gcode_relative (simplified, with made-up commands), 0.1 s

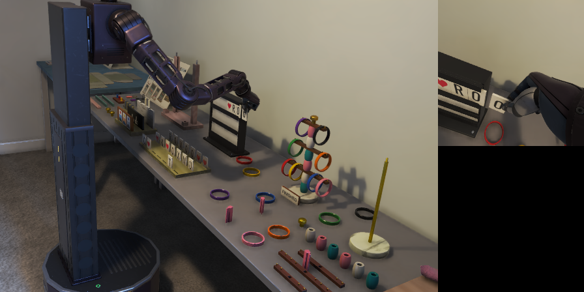R 577 -216 218, 7 36 -93, 99 -13 3, 0, tips 13 31 105, 14 43 106, 6 37 55, -8 35 49, -18 35 45. Base. Camera -499 -1739 738, 49 80 -35, 86 -51 6

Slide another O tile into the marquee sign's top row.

G91 G1 X1.3 Y4.6 Z0.0 A-0.1 B1.1 C0.5 S0.1
